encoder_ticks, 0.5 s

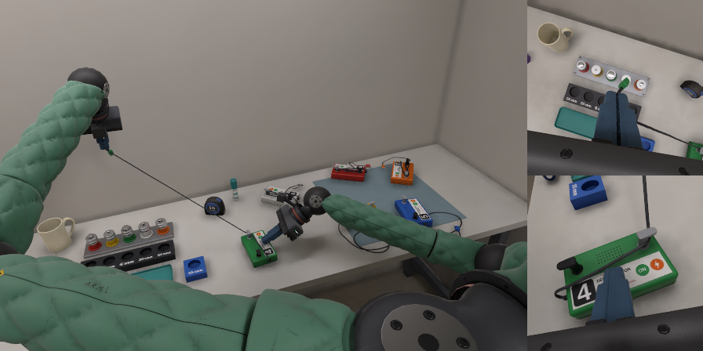R joints 39 9 -50 84 70 -58 138, 789 232 43, 7 82 -57, 100 -9 0, 0. L joints 92 63 -80 81 73 -79 -158, 926 629 408, 43 15 -89, 11 -99 -11, 1. Torso joints 742. Camera -66 406 845, 82 -18 -54, -26 -96 -8
2493,2155,1474,3002,2842,1390,3615,0,3091,2763,1138,2966,2875,1144,255,1,742

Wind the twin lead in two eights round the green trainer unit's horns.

2498,2155,1470,3003,2836,1382,3626,0,3123,2772,1117,2965,2892,1131,245,0,732
